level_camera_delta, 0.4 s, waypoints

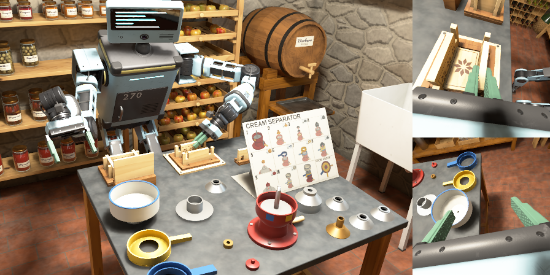R -387 643 1140, 47 65 -60, -79 0 -62, 110. L -12 832 1609, -70 60 -39, -48 0 88, 11. Base. Camera 892, 2 44 90, 100 -5 0

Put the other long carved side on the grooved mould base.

R501500500501500500500 L500500500500500500527 B500500500
